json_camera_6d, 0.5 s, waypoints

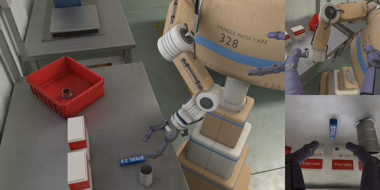R 21 193 937, -66 64 39, 22 66 -72, 54, tips 0 -36 146, 0 35 147. L 317 -110 658, -69 -10 71, 54 -73 42, 126, tips 0 75 146, 0 -74 147. Camera 860, 0 -73 -68
{"right": {"position": [0.021, 0.193, 0.937], "rotation": [0.721, 0.386, 0.576, 0.217, 0.663, -0.716], "gripper": 0.054, "thumb": [0.000, -0.036, 0.146], "index": [0.000, 0.035, 0.147]}, "left": {"position": [0.317, -0.110, 0.658], "rotation": [-0.479, -0.679, -0.557, 0.539, -0.728, 0.424], "gripper": 0.126, "thumb": [0.000, 0.075, 0.146], "index": [0.000, -0.074, 0.147]}}

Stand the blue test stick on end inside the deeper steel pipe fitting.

{"right": {"position": [0.006, 0.244, 0.979], "rotation": [0.727, 0.381, 0.572, 0.215, 0.665, -0.716], "gripper": 0.054, "thumb": [0.000, -0.036, 0.146], "index": [0.000, 0.035, 0.147]}, "left": {"position": [0.317, -0.110, 0.658], "rotation": [-0.479, -0.679, -0.556, 0.539, -0.727, 0.425], "gripper": 0.126, "thumb": [0.000, 0.075, 0.146], "index": [0.000, -0.074, 0.147]}}
